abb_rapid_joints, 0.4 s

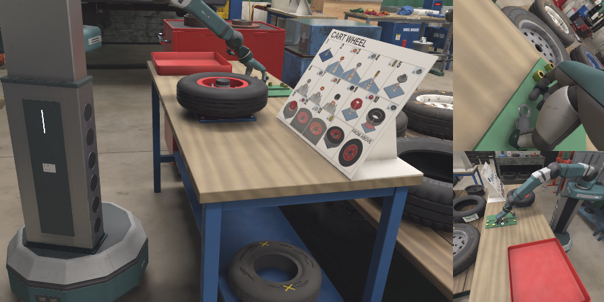R joints 65 78 49 15 0, 401 -682 809, 0 -1 -100, 43 -90 1, 18, tips 17 24 106, 17 70 108, 6 43 74. Torso joints 684. Base. Camera -1424 -761 1261, 92 10 -39, 12 -99 5
MoveAbsJ [64.5,78.4,48.6,15.2,-0.2], vmax, fine, tool0;
g_MoveTo 17.8;
Set_thumb [17.5,23.9,106.3];
Set_index [17.2,70.1,107.9];
Set_middle [6.5,43.3,74.0];
Set_torso [683.8];
Set_base [0.0,0.0,0.0];

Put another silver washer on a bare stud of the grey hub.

MoveAbsJ [64.5,79.1,48.3,14.9,-0.1], vmax, fine, tool0;
g_MoveTo 11.1;
Set_thumb [17.3,29.0,106.1];
Set_index [17.2,65.0,107.4];
Set_middle [6.5,43.3,73.6];
Set_base [-0.1,0.0,0.0];
